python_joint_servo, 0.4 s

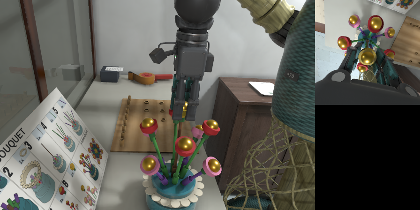R joints 122 9 65 102 -60 -67 88, 625 172 1089, 0 0 -100, -14 -99 0, 40. Torso joints 677. Base. Camera 778 611 1324, -18 -87 -45, -98 17 6
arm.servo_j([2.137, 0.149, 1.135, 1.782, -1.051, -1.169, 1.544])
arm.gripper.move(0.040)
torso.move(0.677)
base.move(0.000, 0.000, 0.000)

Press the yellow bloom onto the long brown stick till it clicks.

arm.servo_j([2.125, 0.142, 1.120, 1.783, -1.060, -1.152, 1.546])
arm.gripper.move(0.030)
torso.move(0.676)
